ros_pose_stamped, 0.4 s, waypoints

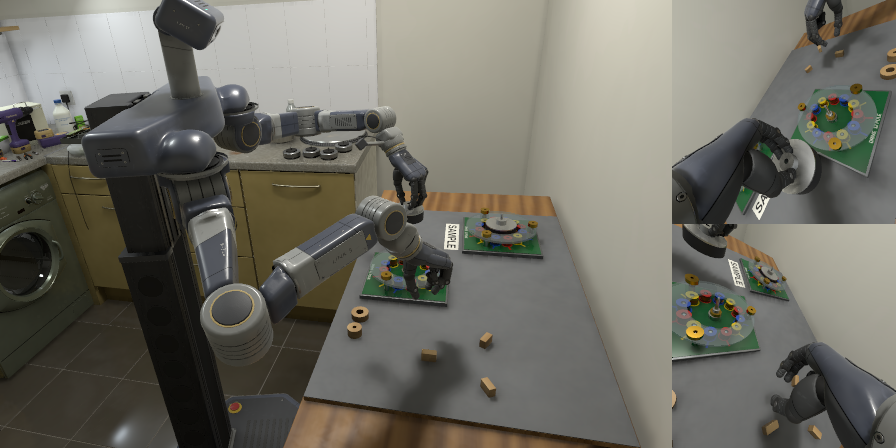R 504 -218 136, 0 0 -100, 87 49 0, 26, tips 15 26 124, 24 67 125, 6 68 125, -10 40 66, -21 39 59. L 527 150 164, 0 0 -100, -64 76 0, 18, tips 15 -31 124, 25 -64 125, 6 -64 125, -10 -43 56, -22 -41 51. Base. Camera 345 -1016 707, -1 89 -45, 100 -2 -6
right_pose: {position: {x: 0.5040, y: -0.2180, z: 0.1356}, orientation: {x: -0.503, y: -0.864, z: -0.001, w: 0.002}}
right_gripper: {position: 0.0259}
right_thumb: {thumb_x: 0.0151, thumb_y: 0.0264, thumb_z: 0.1240}
right_index: {index_x: 0.0237, index_y: 0.0666, index_z: 0.1247}
right_middle: {middle_x: 0.0059, middle_y: 0.0679, middle_z: 0.1251}
right_ring: {ring_x: -0.0098, ring_y: 0.0403, ring_z: 0.0655}
right_little: {little_x: -0.0214, little_y: 0.0387, little_z: 0.0591}
left_pose: {position: {x: 0.5273, y: 0.1498, z: 0.1639}, orientation: {x: -0.343, y: 0.939, z: 0.001, w: 0.000}}
left_gripper: {position: 0.0181}
left_thumb: {thumb_x: 0.0153, thumb_y: -0.0306, thumb_z: 0.1237}
left_index: {index_x: 0.0252, index_y: -0.0636, index_z: 0.1249}
left_middle: {middle_x: 0.0060, middle_y: -0.0638, middle_z: 0.1247}
left_ring: {ring_x: -0.0100, ring_y: -0.0428, ring_z: 0.0560}
left_little: {little_x: -0.0218, little_y: -0.0414, little_z: 0.0507}
base: {forward: 0.0000, left: 0.0000, turn_left: 0.000}

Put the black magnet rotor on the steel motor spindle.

right_pose: {position: {x: 0.5033, y: -0.2183, z: 0.1352}, orientation: {x: -0.503, y: -0.864, z: -0.001, w: 0.002}}
right_thumb: {thumb_x: 0.0153, thumb_y: 0.0256, thumb_z: 0.1240}
right_index: {index_x: 0.0237, index_y: 0.0667, index_z: 0.1247}
right_middle: {middle_x: 0.0058, middle_y: 0.0680, middle_z: 0.1251}
right_ring: {ring_x: -0.0098, ring_y: 0.0403, ring_z: 0.0652}
right_little: {little_x: -0.0204, little_y: 0.0388, little_z: 0.0589}
left_pose: {position: {x: 0.5140, y: 0.0621, z: 0.1667}, orientation: {x: -0.343, y: 0.939, z: 0.000, w: 0.000}}
left_gripper: {position: 0.0031}
left_thumb: {thumb_x: 0.0195, thumb_y: -0.0659, thumb_z: 0.1074}
left_index: {index_x: 0.0213, index_y: -0.0448, index_z: 0.1177}
left_middle: {middle_x: 0.0053, middle_y: -0.0465, middle_z: 0.1164}
left_ring: {ring_x: -0.0101, ring_y: -0.0430, ring_z: 0.0559}
left_little: {little_x: -0.0210, little_y: -0.0405, little_z: 0.0514}
